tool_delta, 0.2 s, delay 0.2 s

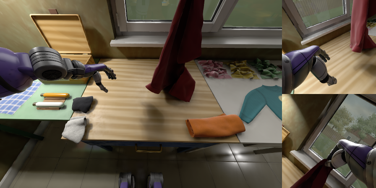R 155 -27 407, -11 85 52, -19 -53 83, 0, tips 16 39 125, 19 53 126, 4 49 126, -12 47 122. L -152 330 318, 32 95 -1, -27 8 -96, 67, tips 15 -6 124, 21 -88 126, 4 -88 126, -13 -89 122. Base. Head 0 53. Camera 1295, 0 79 61, 100 0 0

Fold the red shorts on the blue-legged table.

R500500500t502524490i501486494m501493496r500501500 L549479517515521478501t500500500i500500500m500500500r500500500 B500500500
